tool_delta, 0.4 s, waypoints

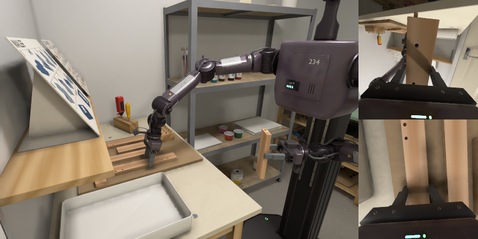R -154 539 846, -23 97 -11, -43 0 90, 53. L 341 416 718, -100 1 6, -6 0 -100, 59. Base. Camera 574, 0 36 93, 100 1 0

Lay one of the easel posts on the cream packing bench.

R504495470501500498490 L500500500500500500490 B500500500
